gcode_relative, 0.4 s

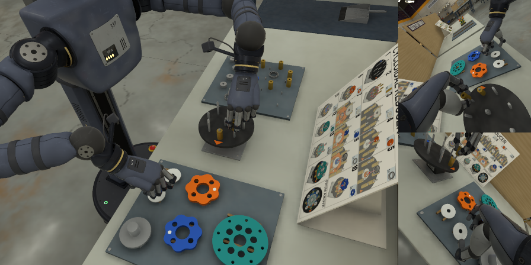R 449 -286 33, 0 0 -100, 90 43 0, 32, tips 15 15 108, 16 79 109, 6 43 75, -10 40 66, -22 39 60. L 565 -57 115, -4 -8 -100, -35 94 -6, 5, tips 14 -36 124, 24 -56 125, 5 -57 125, -10 -43 56, -22 -42 51. Base. Camera 830 -571 707, -41 55 -73, 85 51 -9

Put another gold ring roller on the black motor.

T1 G91 G1 X0.0 Y0.0 Z0.0 A0.0 B0.0 C0.0 S31.9
T2 G91 G1 X0.0 Y0.3 Z-10.0 A0.0 B0.0 C0.0 S0.0
T2 M100 (middle) -0.5 1.2 -1.2
